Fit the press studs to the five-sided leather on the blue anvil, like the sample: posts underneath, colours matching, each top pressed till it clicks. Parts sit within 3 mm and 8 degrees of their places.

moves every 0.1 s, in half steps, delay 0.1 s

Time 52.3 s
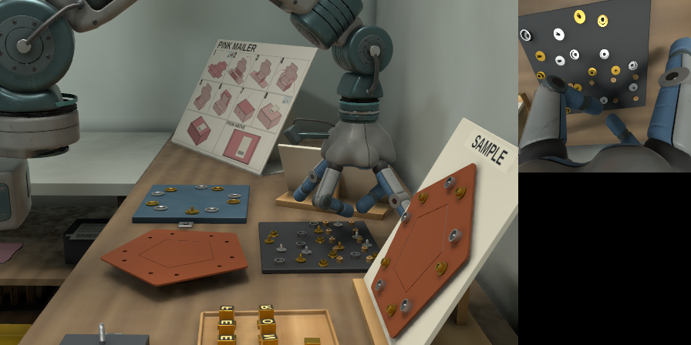C516 R536584481500600500581500559014t500484628i624500638m500516628r376500638e480476467

R500508500
R500502500500502500500
hold
hold
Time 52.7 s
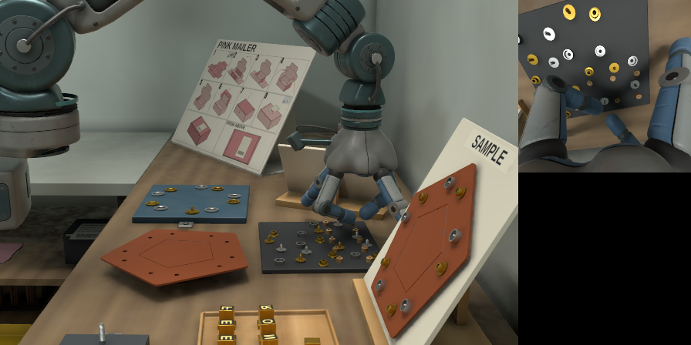C516 R537585480500600500583500555014t500484628i624500638m500516628r376500638e481477467

R498510501
R499522498
R499530498
R500530500
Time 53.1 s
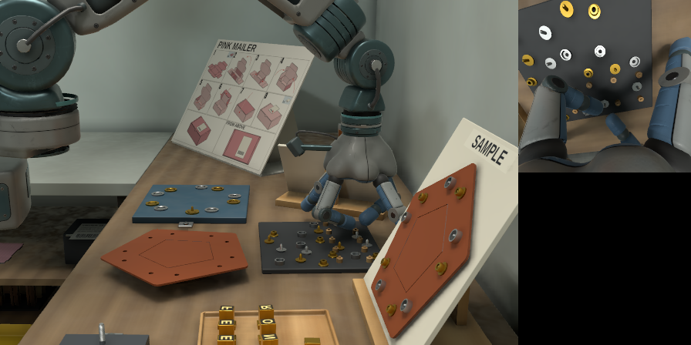C516 R536589480500600500583500556014t500484628i624500638m500516628r376500638e482479467

R500522500
R500514500
R500506500
Rr499500499
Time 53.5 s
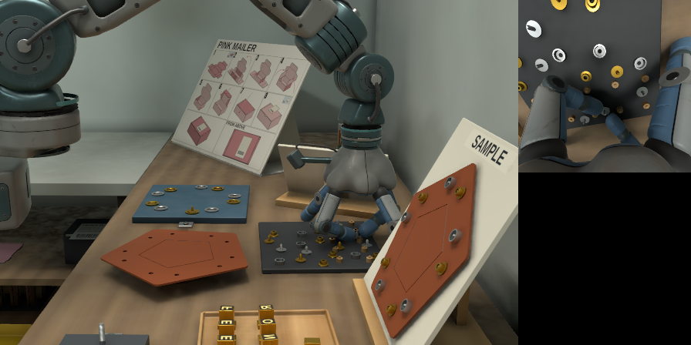C516 R536592480500600500583500556014t500484628i625500638m500516628r375500637e483480467

Rr499500499
Rr499500499
Rt500505500m500495500r501500501
hold
Rt500505500m500495500
Rt500500499m500499499
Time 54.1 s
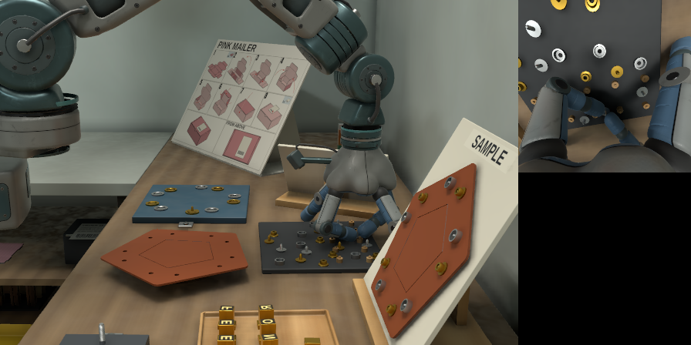C516 R536592480500600500583500556006t500488628i625500638m500512628r375500637e483480467

Rt500501499i496500504m500498498r503500502
Ri493500506r504500504
Rt500501499r506500505
Rr507500506
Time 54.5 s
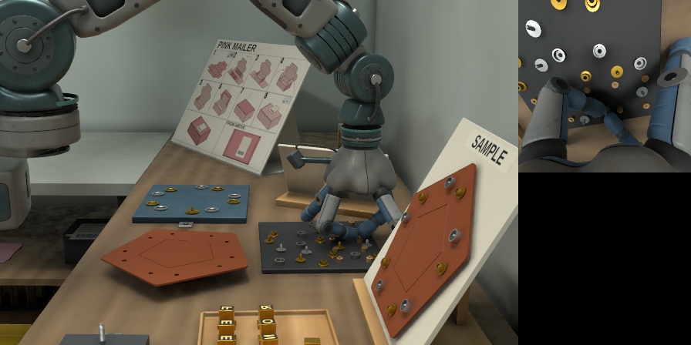C516 R536592480500600500583500556006t500487628i623500639m500512627r376500638e483480467

hold
Ri493500506r507500506
hold
R500502500
R499492498m500499499
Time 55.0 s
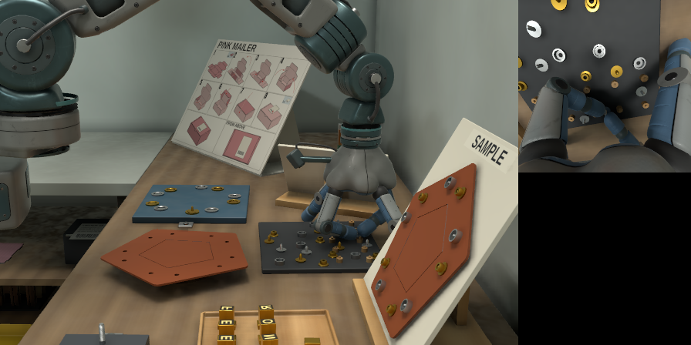C516 R536592480500600500583500556006t500487627i622500640m500512627r378500640e483480467

R496478500
R485460506
R468446513i498500502r502500502e463458496
R439450525e449448499
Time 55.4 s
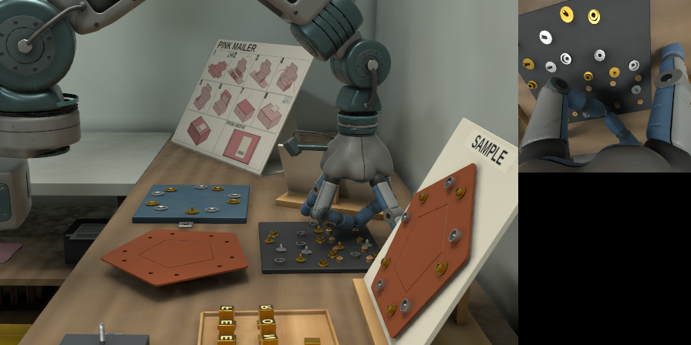C516 R533584482500600500583500556006t500487627i616500645m500512628r384500645e478474467

R414462535
R402476542i502500498r498500498
R400488543i503500497r497500497
R399496541
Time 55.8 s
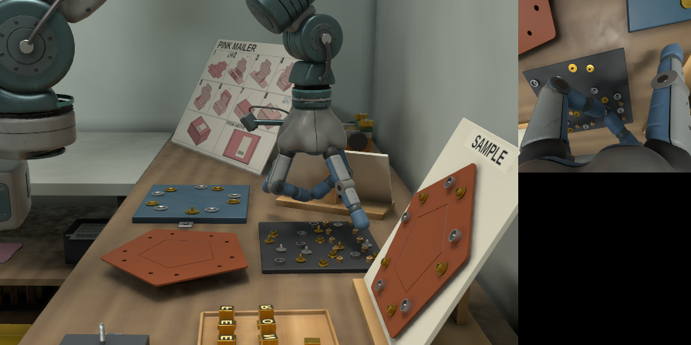C516 R514579490501600500583499555006t500487627i617500644m500512628r383500644e466463469

R398498544
R398500544
R398500544
R397500542
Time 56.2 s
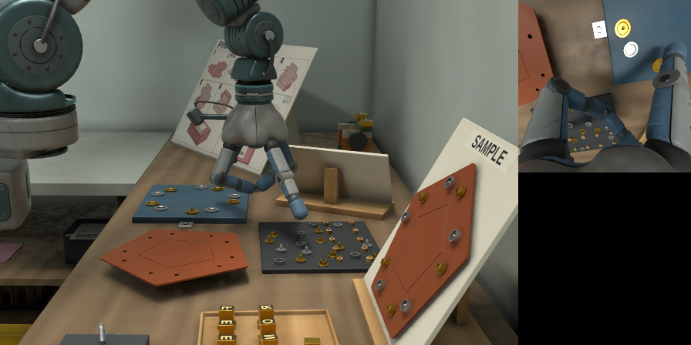C516 R492578499501600500583500555006t500487627i619500643m500512628r381500643e455457473

R397502542
R399506541
R402512542e462494519
R405522540e469504522
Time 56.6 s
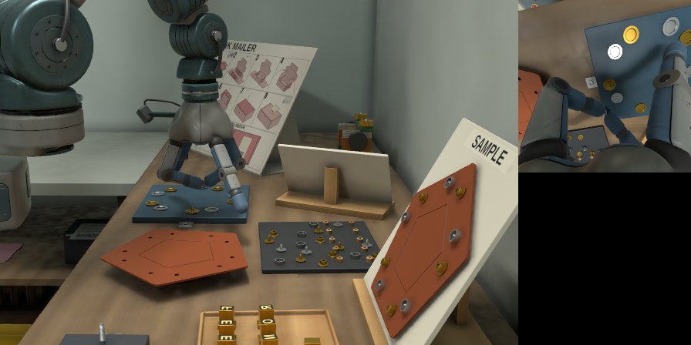C516 R473579507501600500583500555006t500487627i619500643m500512628r381500643e448454477

R414532535e475516525
R439542525e488524532
R465546515
R486534508
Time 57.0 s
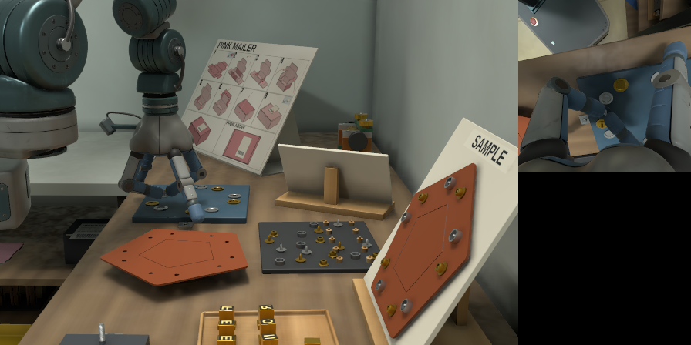C516 R457588513500600499583500555006t500487627i619500643m500512628r381500643e443458485

R497520502
hold
hold
R500500500
